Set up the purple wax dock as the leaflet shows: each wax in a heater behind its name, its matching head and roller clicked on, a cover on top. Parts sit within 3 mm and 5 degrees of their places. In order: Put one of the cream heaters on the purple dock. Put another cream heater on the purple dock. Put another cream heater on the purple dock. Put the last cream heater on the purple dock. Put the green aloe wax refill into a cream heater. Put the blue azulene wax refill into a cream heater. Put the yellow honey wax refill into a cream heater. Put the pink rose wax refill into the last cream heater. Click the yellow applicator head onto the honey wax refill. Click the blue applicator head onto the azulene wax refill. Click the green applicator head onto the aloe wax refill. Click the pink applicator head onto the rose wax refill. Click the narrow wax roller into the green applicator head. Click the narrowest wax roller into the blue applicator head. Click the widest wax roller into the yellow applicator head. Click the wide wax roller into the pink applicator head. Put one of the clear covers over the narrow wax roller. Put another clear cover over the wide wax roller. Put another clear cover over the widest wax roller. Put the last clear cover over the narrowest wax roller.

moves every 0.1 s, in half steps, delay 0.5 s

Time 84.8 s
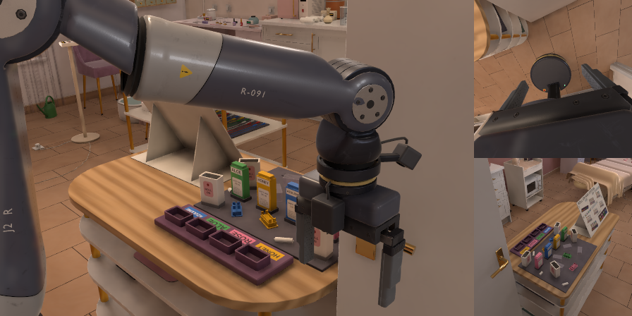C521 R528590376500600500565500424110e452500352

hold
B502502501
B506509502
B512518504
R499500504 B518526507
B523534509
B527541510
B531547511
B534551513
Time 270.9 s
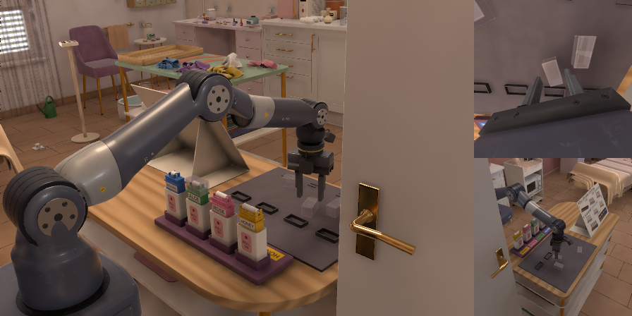C521 R542647539500600500589500454047e480558489

R498530500
R500526500
R500518498
hold
hold
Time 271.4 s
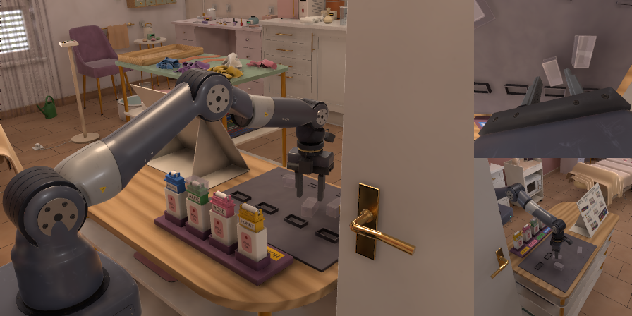C521 R542649539500600500589500454047e481560489

R498498498500500500460
R498498498500500500460
R500498498500500500460
R500498498500500500467
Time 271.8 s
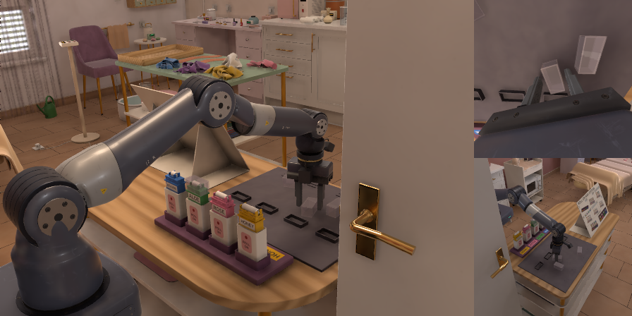C521 R542654540500600500589500454047e481562490

hold
hold
R498494498500498500500
R491478493500494500500
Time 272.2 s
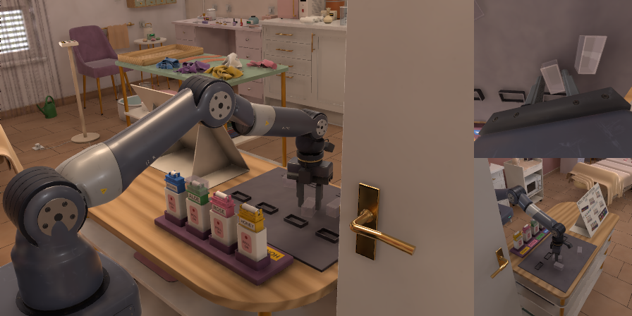C521 R542654539500600500589500454030e481562490

R479462485500488500500
R463452471502478500500
R449450461500470500500
R442448454500464500500
R440452455500464500500
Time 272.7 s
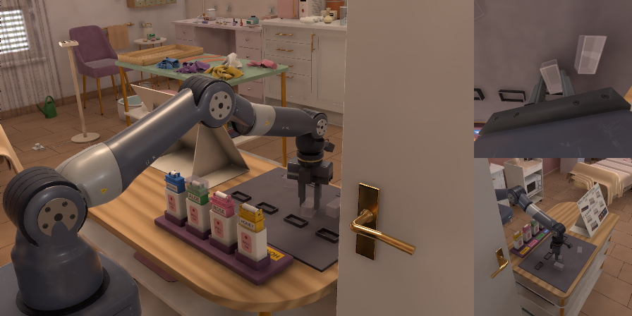C521 R541653539500600500589500455029e481560489

R440454455500464500500
R441454457498464500500
R442454456498464500500
R442454454498464502500
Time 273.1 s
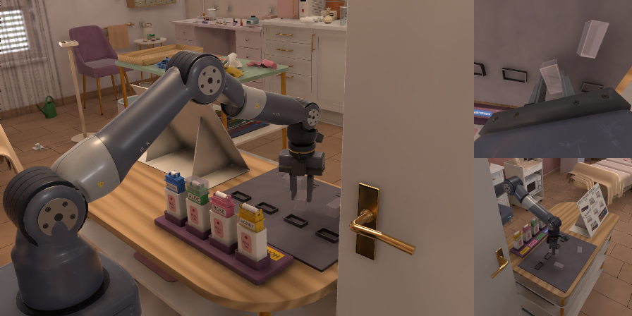C521 R533643533500600500596500472029e474541484

R440454455500464502500
R440452455500464500500
R442454456500464500500
R442454456498464500500
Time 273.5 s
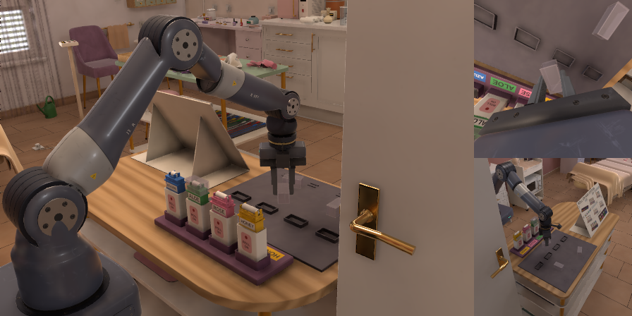C521 R520633523501600500600499500029e464525476

R442456454498464500500
R442458454500464502500
R442470456500466502500
R445484460498468500500
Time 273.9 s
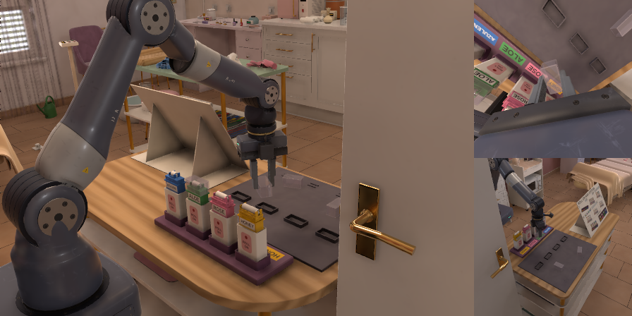C521 R507623514501600501596499528029e452513467

R457496468498472500500
R472504478500482500500
R486504488500492500500
hold
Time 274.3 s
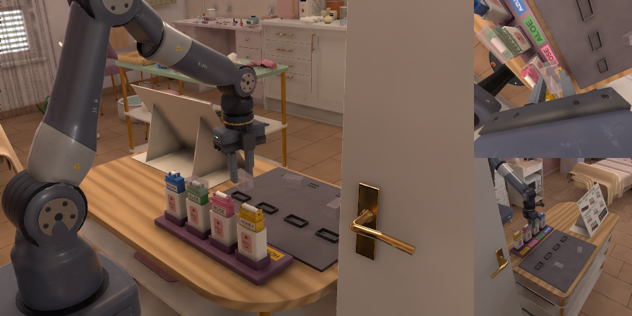C521 R494613504500600501585499553029e440505458

hold
hold
hold
R500500498
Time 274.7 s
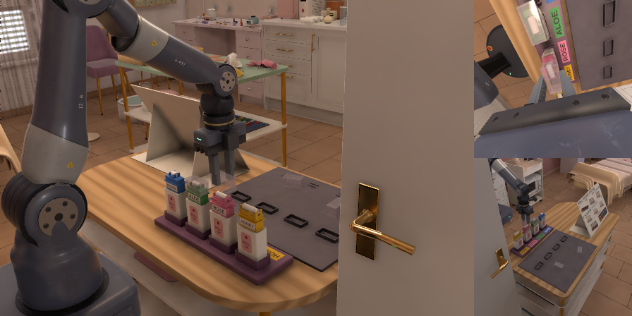C521 R486613498500600500574500567029e435502454

R502500498
hold
hold
hold
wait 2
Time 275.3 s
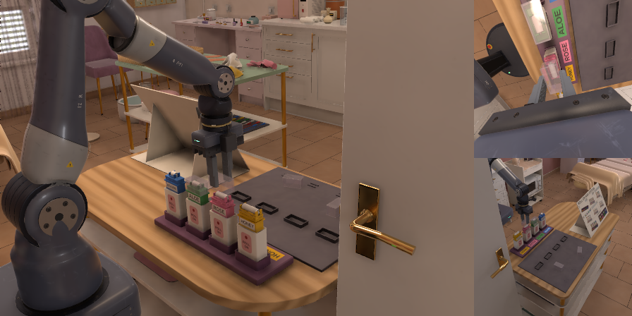C521 R486613498500600500574500567029e435502454

hold
R498508500
R498518498500498500500
R498520498
R500518500
R500520500
R500520498
R500518498
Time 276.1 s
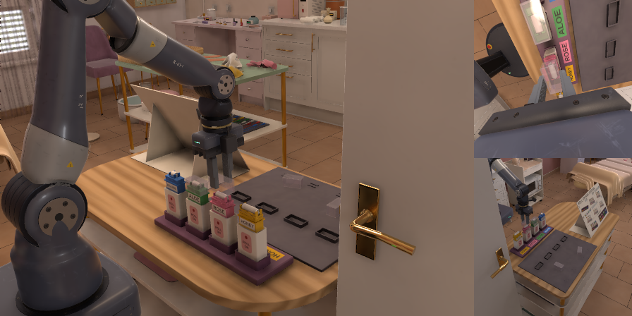C521 R486615498500600500574500568029e436503454

R500518498
hold
hold
R500502498500500500515
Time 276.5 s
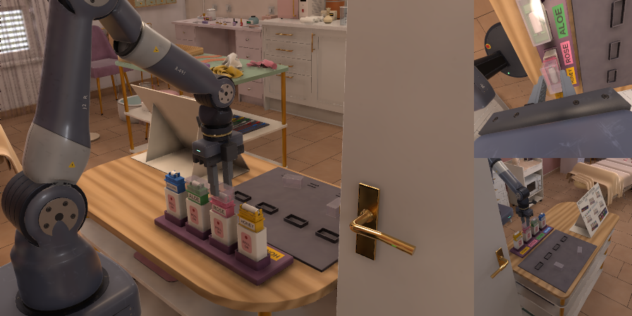C521 R486619498500600500573500568029e438504456

hold
hold
hold
R500494500
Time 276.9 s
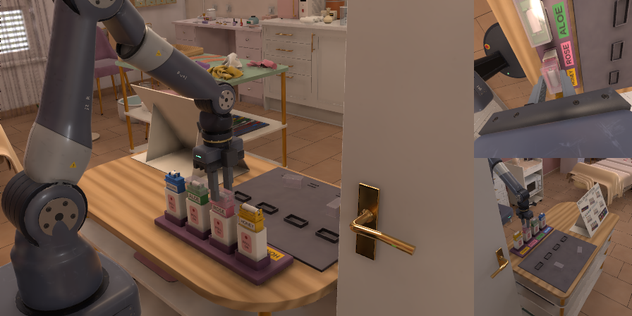C521 R486622498500600500573500568029e439504457

R502476500
R504454501502504500500
R517440507502512502500
R535442517500520502503
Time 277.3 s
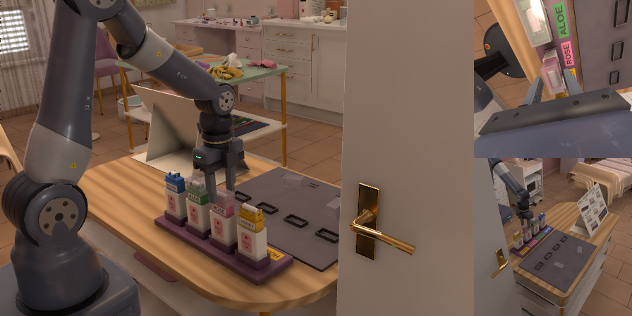C521 R485622498500600500573500568044e440504458

R549474527500530502500
R557510529502534502500
R562528531502536502500
R560532531502536500500
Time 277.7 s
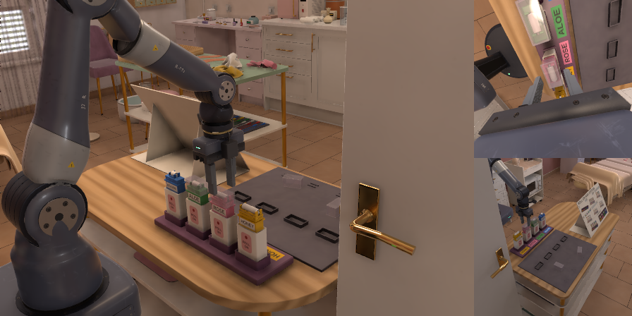C521 R487613499500600501576500565044e437503454

R558532531502534500500
R557532529504534499500
R560532531504536499500
R560530531502536500500
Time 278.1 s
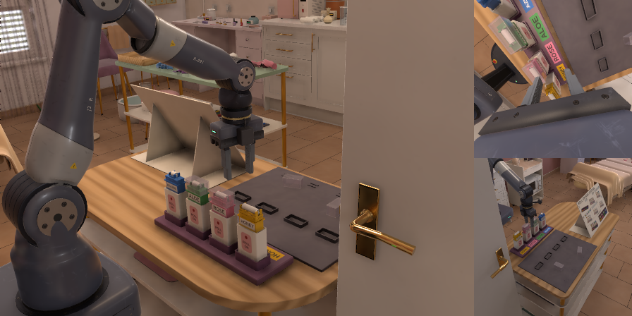C521 R499613505499600502590501544047e445507460

R560532531502536500500
R557532529504536499500
R557532529504536499500
R559530529502534500500
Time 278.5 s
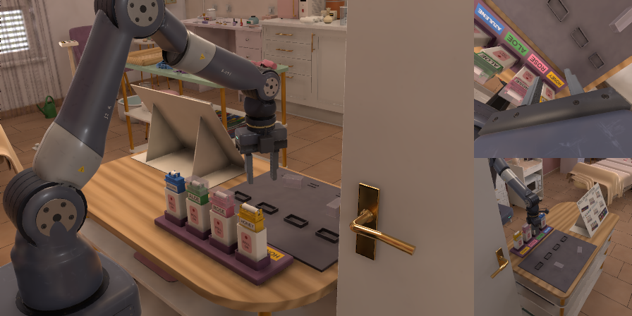C521 R512620512499600504598500518047e456515467

R559530529502534498500
R560532531504536497500
R557530529504536497500
R557530529504534497500
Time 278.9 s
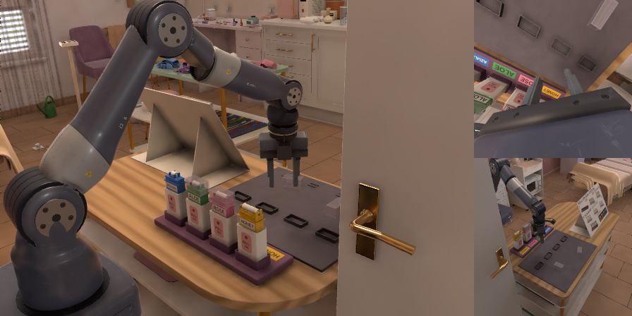C521 R526628520500600505600501490047e467525473

R560532531504534497500
R560532531502536498500
R557530529502536498500
R555528528504532497500
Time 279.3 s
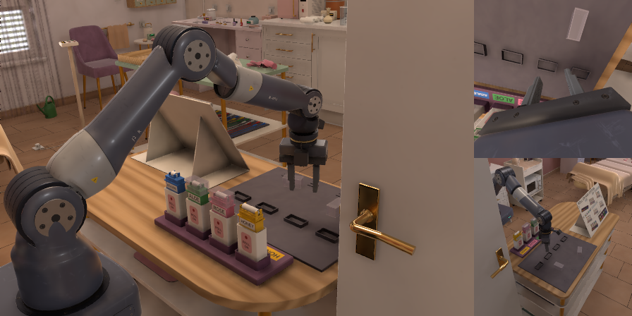C521 R539635527502600507593500464047e476538478

R544524521502526498500
R531518515502520500500
R515508508
R506502501
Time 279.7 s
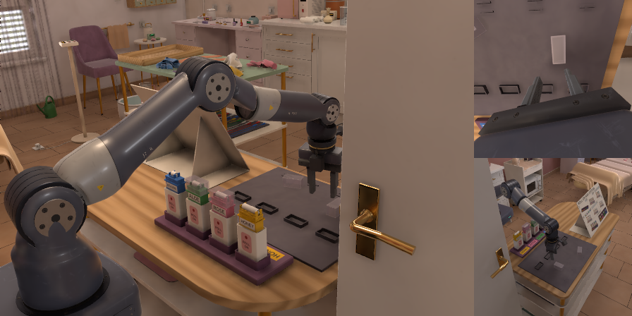C521 R552642534505600507580500440047e483556483

R500498500500500498500
hold
hold
hold
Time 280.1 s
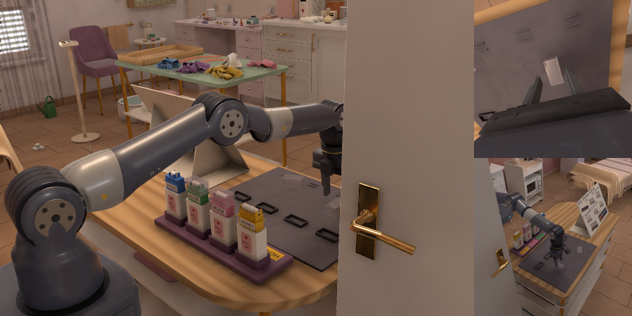C521 R559647537506600507570501429047e487572485

hold
hold
R497498496
hold
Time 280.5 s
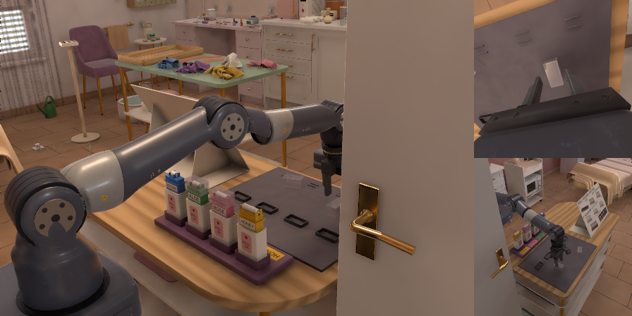C521 R560647537507600507570500429047e487572486

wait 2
R498512498
R498526498
R498532498500500502500
R498528498
R500516498
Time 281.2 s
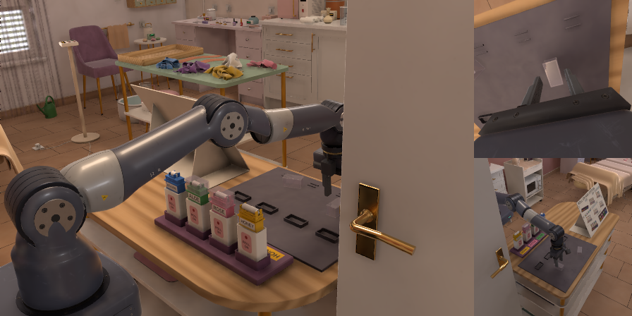C521 R560647537507600507570500429047e487571485

hold
hold
R498496498500500500460
R498498498500500500460
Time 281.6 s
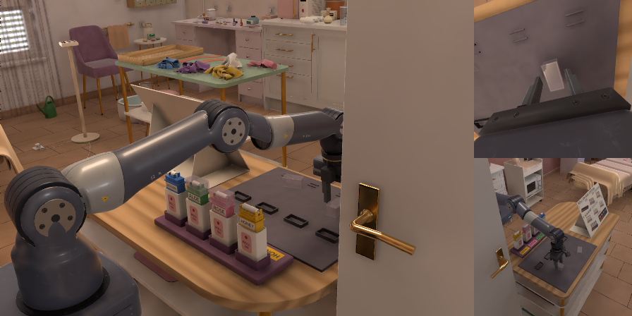C521 R559653537506600507570501429047e488575486

R498498498500500500460
R498498500500500500466
hold
R500498498
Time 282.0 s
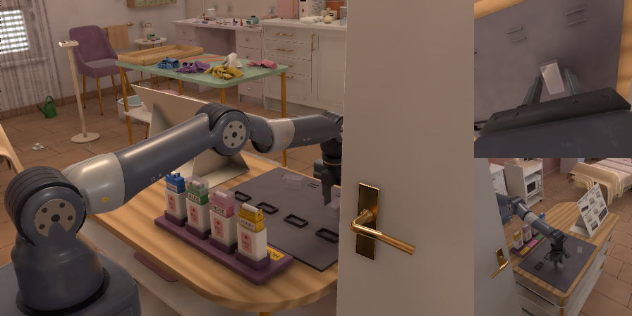C521 R559654537506600507570501429043e488576486

R497496496
R490486489500494498500
R481472481500486498500
R466464467500476500500
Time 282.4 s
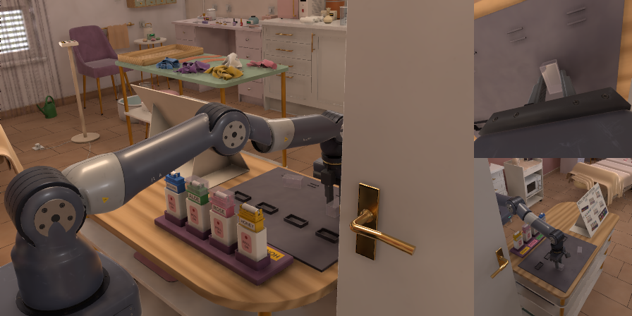C521 R559654537506600507570501429029e488576486

R457462456500468502500
R450460453500464500500
R448460454500464500500
R448460452498462500500
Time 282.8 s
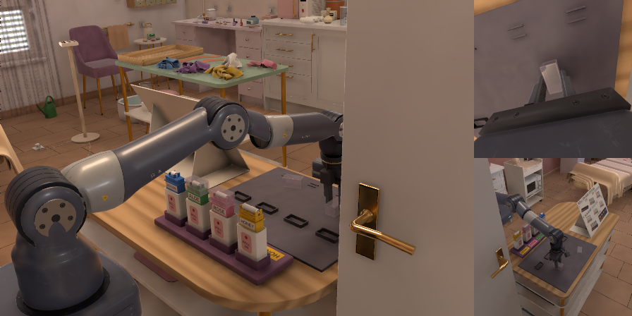C521 R557651535507600507574500433029e487567485

R450460451498462502500
R450460451500464502500
R452460453500464500500
R450460451498462500500
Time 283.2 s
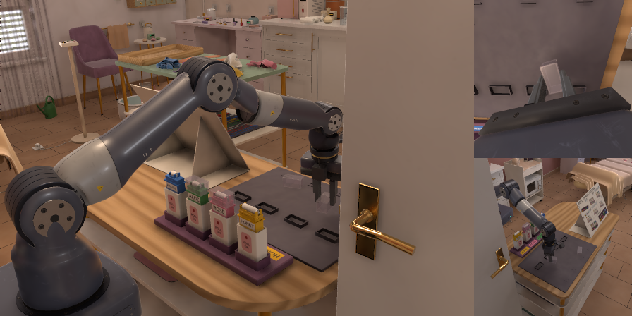C521 R547643526505599509589500454029e481546479

R450462453498464500500
R452462453500464500500
R452460451500464502500
R450460451500464502500
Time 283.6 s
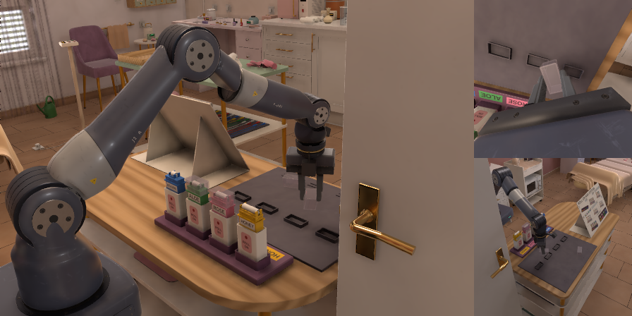C521 R536634515502600510598500481029e473531471

R450460451500464500500
R452460451498464500500
R450460451498462500500
R452462453500464500500
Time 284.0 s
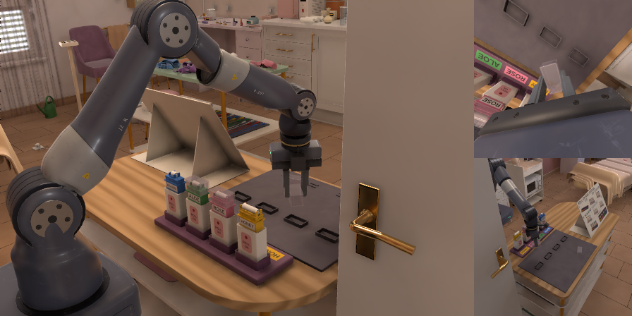C521 R526625505499600510600500509029e465519464

R452464453500464500500
R450476451498464502500
R454490455498466502500
R464502465500472500500
